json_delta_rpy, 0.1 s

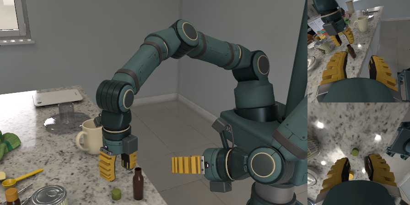R 669 44 80, 0 0 -100, -92 -40 0, 43. L 538 150 124, 43 -83 -36, -88 -30 -35, 50. Camera 851 638 500, -40 -84 -36, -91 42 1

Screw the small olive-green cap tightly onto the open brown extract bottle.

{"right": {"position": {"x": 1.5, "y": 1.5, "z": -2.6}, "rotation": {"roll": -0.2, "pitch": 0.5, "yaw": 0.4}, "grip": 0.48}, "left": {"position": {"x": 0.7, "y": -0.4, "z": -1.5}, "rotation": {"roll": -0.5, "pitch": 0.6, "yaw": 0.9}, "grip": 0.56}}
